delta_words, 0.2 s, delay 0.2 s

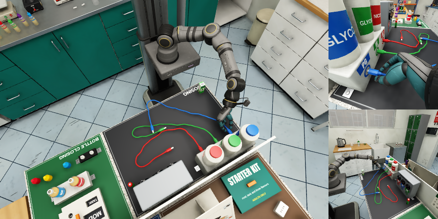R 258 847 310, 37 74 -57, -91 17 -37, 9, tips 13 24 105, 13 53 106, 6 38 53. Base. Camera 899, -6 89 45, 100 6 0

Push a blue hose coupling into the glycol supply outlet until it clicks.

R away 2 tipnear 1 cw 2 open 2t500498500i500504499m500498508 B500500500
